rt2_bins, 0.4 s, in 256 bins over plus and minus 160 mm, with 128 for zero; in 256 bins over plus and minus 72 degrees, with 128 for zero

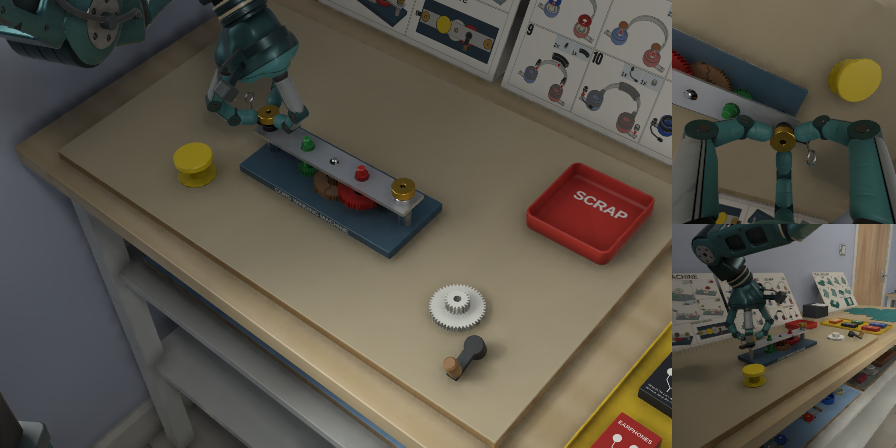R 491 -165 76, 1 -1 -100, 64 77 0, 26, tips 0 -23 135, 19 11 135, -17 10 134. Base. Camera -441 -454 894, 67 16 -72, 13 -99 -9

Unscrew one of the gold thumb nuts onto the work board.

0 128 127 128 128 128 89 242 128 136 125 119 122 123 136 122 123 128 128 128
